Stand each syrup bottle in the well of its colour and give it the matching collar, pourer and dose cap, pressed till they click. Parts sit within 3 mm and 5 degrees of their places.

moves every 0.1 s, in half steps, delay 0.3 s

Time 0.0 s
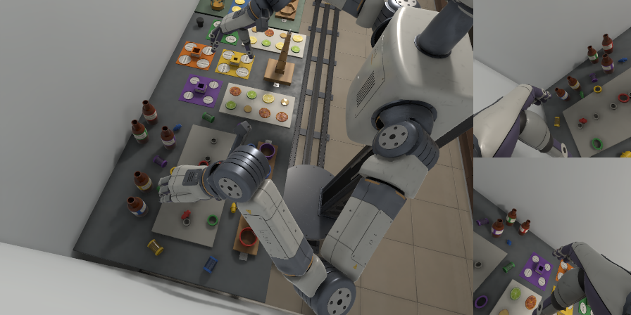C563 R501645415500600500403500522096t515488623i521606624m504606625r487607622l472604602e553622484 L480648302500600500598500478096t515512623i521394624m504394625r487393622l472396602e551652253

hold
Rm500498500
Ri498500500m500481499r500489501l500498501
Ri496500500m500456485r500458494l502476507
Ri495500500m502445462r502437467l506446496
Rm502459456r503450448l507439468
Ri498500500m502483469l505462455
Rl501489465
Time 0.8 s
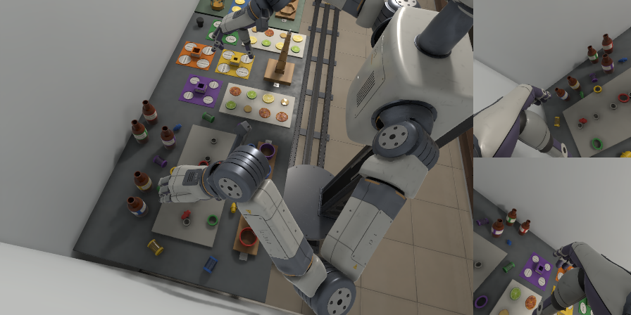C563 R501645415500600500403500522086t515488623i518605624m504572617r487576620l473589608e553622484 L480648302500600500598500478096t515512623i521394624m504394625r487393622l472396602e551652253

Rm500499494l500500486
Rt500501500i500499500m500500496r500500495l500501494 Lt500499500i500501500m500501500r500501500l500501500
Rt500512501i500489501 L510498518503502500500t500496501i500502501r500502500l500501501
Rt500514501i500488501e504488505 L525496544510506499500t500486503i500507502m500505500
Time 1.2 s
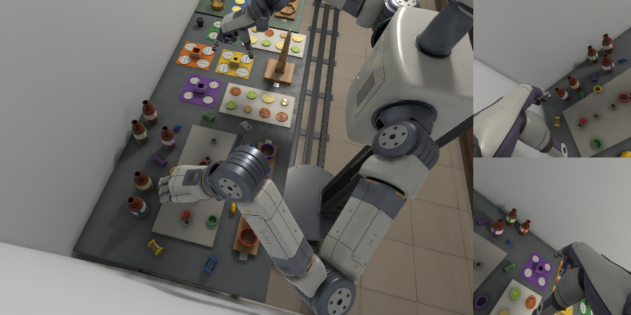C563 R501645415500600500403500522072t515488623i515605624m506544578r490540571l478538564e553622484 L480648302500600500598500478096t515512623i521394624m504394625r487393622l472396602e551652253

Rt500515501i500485501 L540494571526512499500t500501500i500501500m500501500
Rt500513500i500486500 L549494587541522499500t500504499i500499500
Rt500513500i500487500 L555496595553528497500
Rt500513500i500488500 L555496595557530496500e512582545
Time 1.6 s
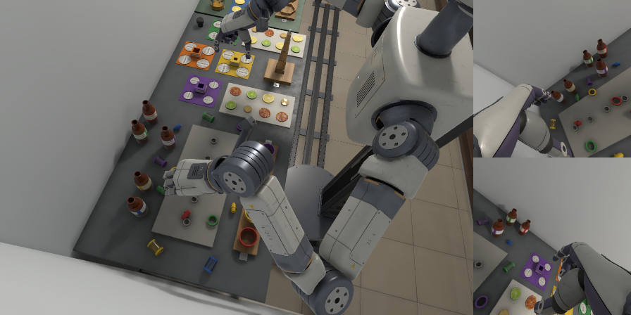C563 R501645415500600500403500522054t515500624i516594625m506544575r490540566l479539560e554621484 L483647308500600505597501475091t515504625i521399626m504397625r487395622l472397603e550653254

Rt500511500i500489500 L552496595558530497500e514590556
Rt500509500i500495500 L552496598558530497500e520594567
Rt500502500i500495500 L552496598558530497500
Rt500502500i499497500 L553498599558530497500
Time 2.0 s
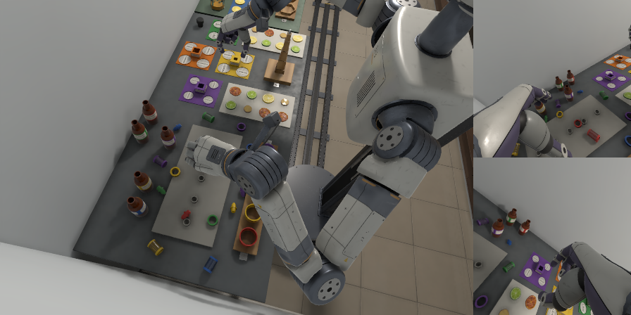C563 R501645415500600500403500522030t515516624i516577625m506544575r490540566l479539560e554621484 L494646329505592539591512460096t515511623i521396625m504396625r487395622l472397603e552665260

Rt500504499i500494499m500500499l500500499 L551500596556528497500
Rt501519495i502482495m500500497r500500498l501500498 L548500593548526498500
Rt500506499i500493499m500500499r500501499l500500499 L542498580536520498500
Rt500496501i499506501m500500501r500501500l500500501 L532498562520512499500e514534554
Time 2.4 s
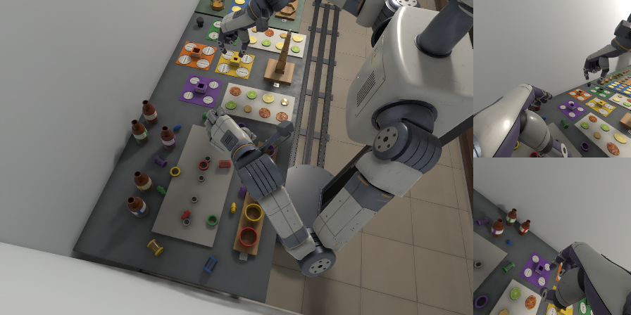C563 R501645415500600500403500522022t515521624i515571625m506544574r490540566l479539560e554621484 L505645350518569570581530450096t515511623i521396625m504396625r487395622l472397603e557683275

Rr500500501l500500501 L520498536508504501500
L509500516
hold
hold
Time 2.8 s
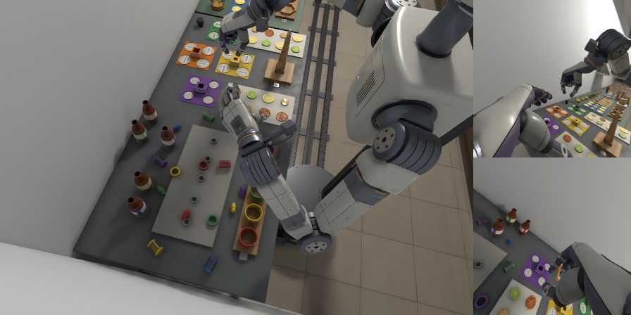C563 R501645415500600500403500522014t515527624i515567625m506544574r490540566l478539559e554621484 L513644366527552581575541448096t515511623i521396625m504396625r487395622l472397603e562694289

L499500498
hold
hold
R500496500 L500496500
R500484500e501482502 L500484500e499484498
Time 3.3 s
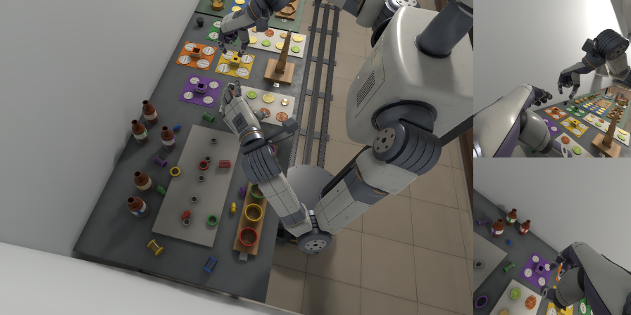C563 R501645415500600500403500522019t515523624i515571625m506544574r490540566l479539560e554621484 L514643367527552581575541448096t515511623i521396625m504396625r487395622l472397603e562695290

R500468500e501466502 L500470500e502468499
R500454500e500454500 L502454499e500456500
R502446499e499450498 L502446499e493452498
R500446500e499450498 L500446500e490452498
R500456500e500456500 L498456501e497456500
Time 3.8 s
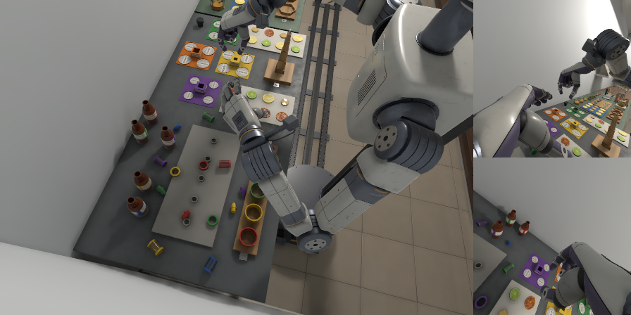C563 R501642415500600500403500522019t515523624i515571625m506544574r490540566l479539560e554617484 L514640367527552581575541448096t515511623i521396625m504396625r487395622l472397603e562692290

R500460500e500458500 L500458500e501458502
R500458500e500456500 L500456500e503456500
R500456500e500456500 L500456500e503456500
R500456500e500456500 L500456500e503456500
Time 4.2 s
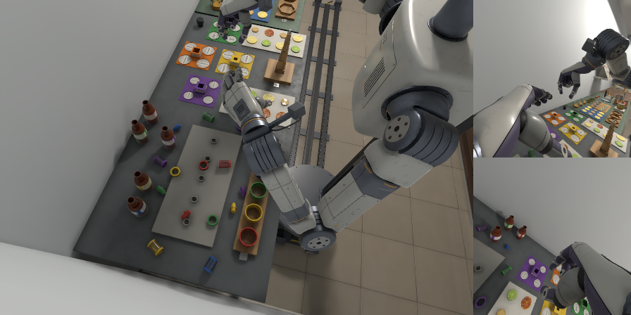C563 R501632415500600500403500522019t515523624i515571625m506544574r490540566l479539560e554607484 L514630366527552581575541448096t515511623i521396625m504396625r487395622l472397603e561682290

R500454500e500454500 L500454500e500454500
R500460500e500456500 L500458500e503456500
R500470500e501464502 L500470500e511464501
L500486500e511480501
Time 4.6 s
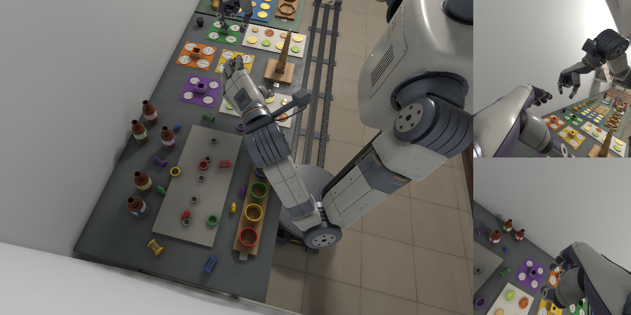C563 R501622415500600500403500522019t515523624i515571625m506544574r490540566l479539560e554598484 L514621367527552581575541448096t515511623i521396625m504396625r487395622l472397603e561673290

hold
hold
hold
hold
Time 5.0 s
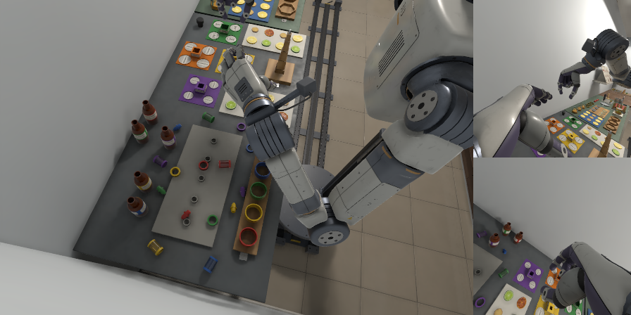C563 R501616415500600500403500522019t515523624i515571625m506544574r490540566l479539560e554591484 L514614366527552581575541448096t515511623i521396625m504396625r487395622l472397603e562666290

hold
B500500502
B500500507
B500501516
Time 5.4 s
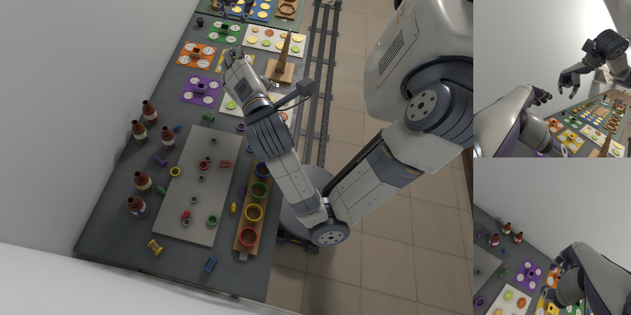C563 R501616415500600500403500522019t515523624i515571625m506544574r490540566l479539560e554591484 L514615367527552581575541449096t515511623i521396625m504396625r487395622l472397603e562666290

B500502527
B500502537
B500502545
B500502553
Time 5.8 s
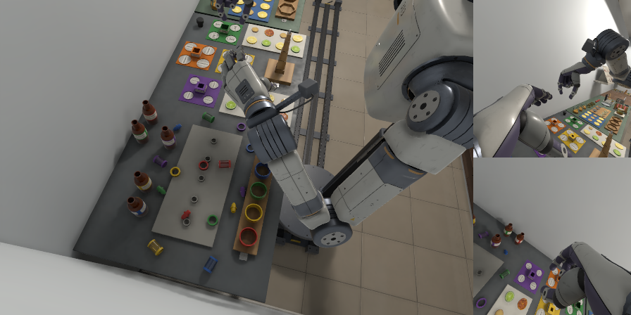C563 R500616412500600500402500520019t515523624i515571625m506544574r490540566l479539560e551591483 L514614364525552582576541450096t515511623i521396625m504396625r487395622l472397603e564666289

B501503560
B501504567
B500504572
B501504577
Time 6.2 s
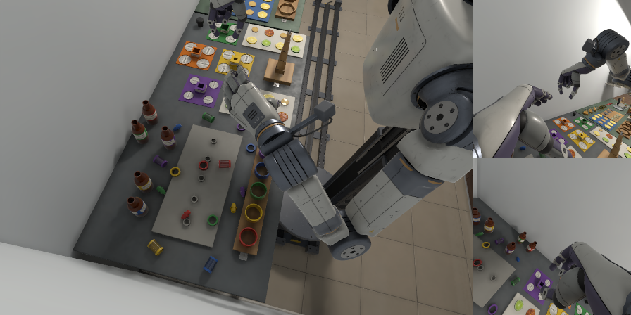C563 R496616395500600500400500508019t515523624i515571625m506544574r490540566l479539560e538591472 L515614349515552584582541460096t515511623i521396625m504396625r487395622l472397603e574666281

B502504581
B501504583
B501504585
B502504585
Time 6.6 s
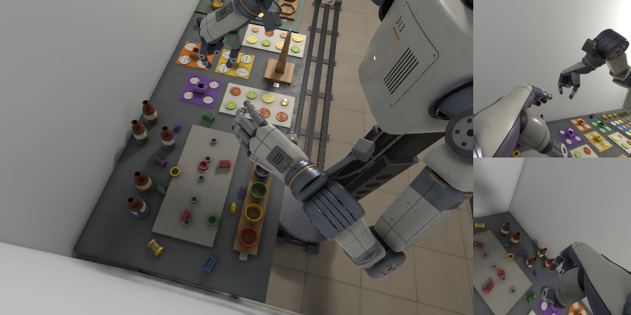C563 R492616367500600500401500487019t515523624i515571625m506544574r490540566l479539560e518591450 L521614326497552586588541478096t515511623i521396625m504396625r487395622l472397603e593666271

B503504583
B503504581
B503503579
B503503575
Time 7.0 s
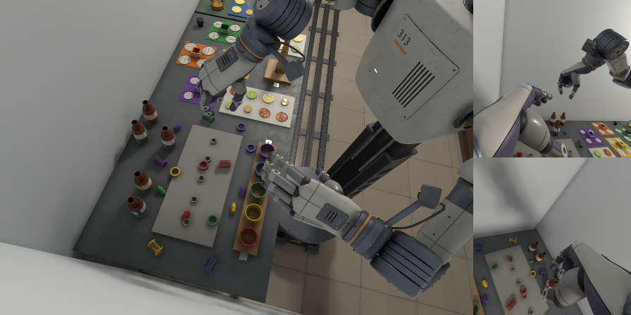C563 R496616333500600500407500463019t515523624i515571625m506544574r490540566l479539560e501591421 L534614301476552582591541500096t515511623i521396625m504396625r487395622l472397603e618666265

B502503570
B502502563
B502501557
B502501548
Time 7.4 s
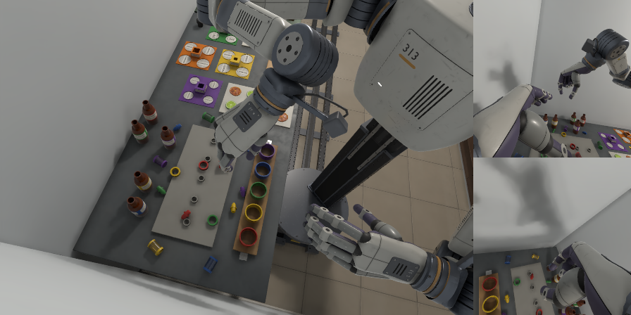C563 R507616303500600500418500443019t515523624i515571625m506544574r490540566l479539560e491591389 L551614280458552575589541521096t515511623i521396625m504396625r487395622l472397603e640666265

B502501540
B501501531
B501501521
B501500511
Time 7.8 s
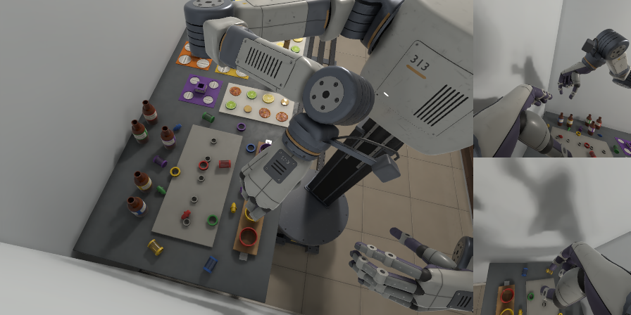C563 R518616284500600500428500430020t515523624i515571625m506544574r490540566l479539560e488591366 L566614269446552567584541535096t515511623i521396625m504396625r487395622l472397603e656666268

hold
hold
B500501500
R503502500500500497500
